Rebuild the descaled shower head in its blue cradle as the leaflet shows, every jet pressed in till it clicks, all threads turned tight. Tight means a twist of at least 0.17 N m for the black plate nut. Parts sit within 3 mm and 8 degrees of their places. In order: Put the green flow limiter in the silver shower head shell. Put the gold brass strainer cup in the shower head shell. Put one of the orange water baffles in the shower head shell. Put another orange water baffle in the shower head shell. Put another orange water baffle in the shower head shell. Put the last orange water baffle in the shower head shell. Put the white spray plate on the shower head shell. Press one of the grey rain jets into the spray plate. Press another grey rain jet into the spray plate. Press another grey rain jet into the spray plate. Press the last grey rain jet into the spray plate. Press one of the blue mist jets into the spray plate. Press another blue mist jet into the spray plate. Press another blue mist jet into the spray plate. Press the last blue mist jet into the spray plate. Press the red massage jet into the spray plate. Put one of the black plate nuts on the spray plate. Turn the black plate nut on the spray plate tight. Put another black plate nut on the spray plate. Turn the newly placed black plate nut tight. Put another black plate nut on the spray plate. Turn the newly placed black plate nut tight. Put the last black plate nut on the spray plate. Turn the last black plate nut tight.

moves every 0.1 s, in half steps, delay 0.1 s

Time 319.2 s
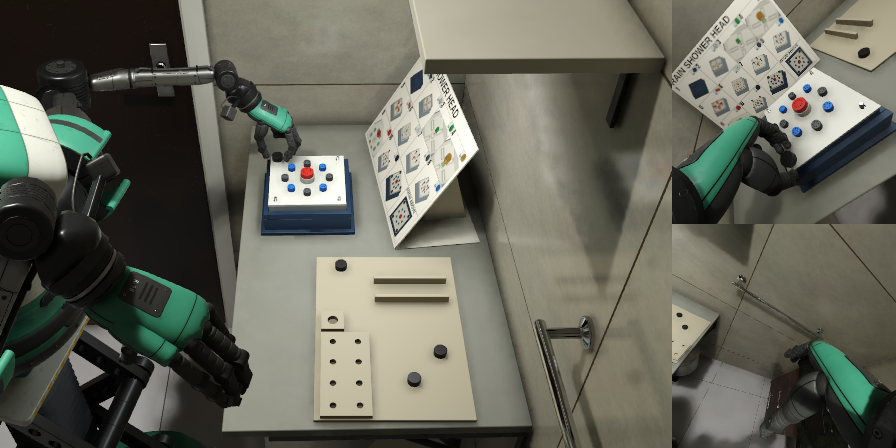C543 R462654361500600501598500482096t515488623i521606624m504606625r487607622l472604602e398673333 L466767588499600500401499489033t515477625i524429625m507429625r490460566l479461559e360709569

L501498498501416498500e502500501
L500500500501410498500
L503500499501402498500e542506514
L504500500502398501500
L503498502502396501500
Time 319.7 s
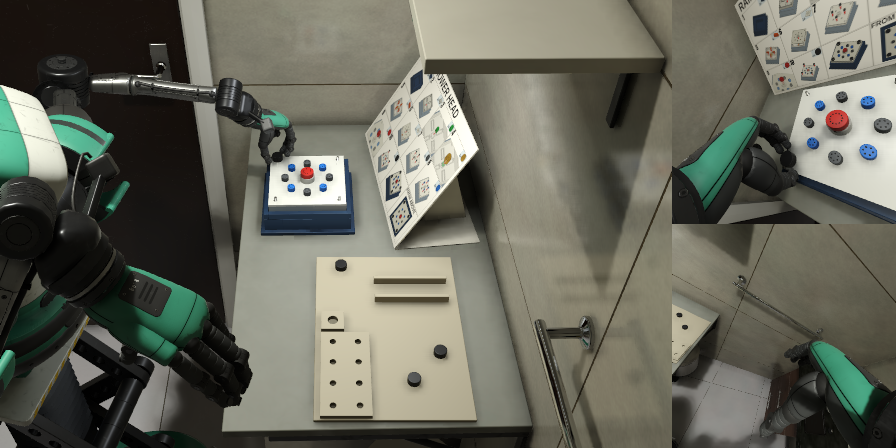C543 R462654361500600501598500482096t515488623i521606624m504606625r487607622l472604602e398673333 L466767588501600500441500419033t515477625i524429625m507429625r490460566l478461560e368709571

L502500501502396501500
L500500500502396501500e598500513
L500500500501398503500
L500498500501398503500
L501498498499396502500
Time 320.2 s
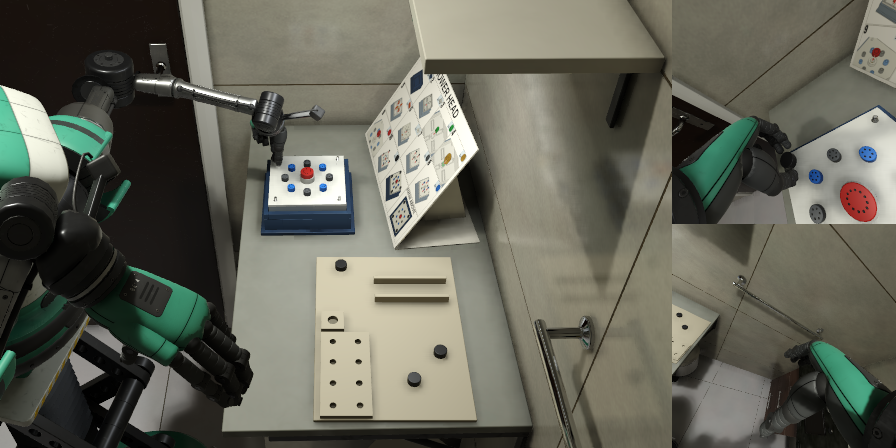C543 R462654361500600500598500482096t515488623i521606624m504606625r487607622l472604602e398674334 L466767588501600500530500405033t515477625i524429625m507429625r490460566l478461560e392708573

L501498498499400502500
L500498500501416503500
L498498499501438503500
L498498499500466500500
hold
